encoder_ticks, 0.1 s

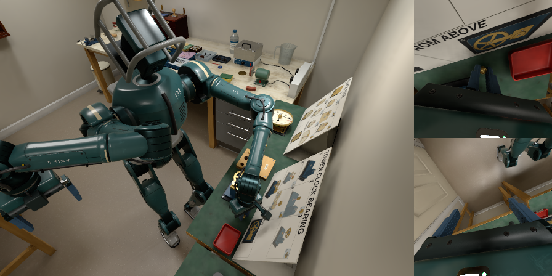R joints 111 -15 68 125 57 99 63, 212 -438 1151, 0 0 -100, 0 100 0, 110. L joints 89 11 -108 75 -86 73 47, 504 22 878, 0 0 -100, -28 -96 0, 15. Torso joints 411. Base. Camera 694 -318 1671, -53 47 -71, 69 72 -3
3309,1881,2820,3474,2702,3175,2762,110,3060,2173,823,2901,1064,2874,2587,15,411,0,0,2048

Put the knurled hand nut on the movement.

3309,1880,2820,3475,2702,3175,2761,110,3111,2229,840,2977,1085,2908,2651,0,411,0,0,2048
